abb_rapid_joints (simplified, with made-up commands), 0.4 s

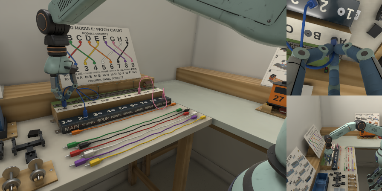R joints -21 53 53 -4 66 -54, 605 241 108, 0 -1 -100, 23 97 -1, 2, tips 0 -10 145, 7 4 145, -8 4 145. Torso joints 271. Base. Camera -39 349 326, 76 -56 -33, -58 -81 4
MoveAbsJ [-21.4,53.2,53.2,-3.7,66.0,-53.9], v10, fine, tool0;
g_MoveTo 2.2;
Set_thumb [0.0,-9.7,145.2];
Set_index [7.2,4.3,145.0];
Set_middle [-8.1,4.4,145.2];
Set_torso [271.1];
Set_base [0.0,0.0,0.0];

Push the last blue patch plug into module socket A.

MoveAbsJ [-21.4,54.5,53.0,-3.7,65.0,-53.8], v30, fine, tool0;
g_MoveTo 0.0;
Set_thumb [0.0,1.6,140.2];
Set_index [-4.8,-2.7,136.9];
Set_middle [6.1,-3.7,136.3];
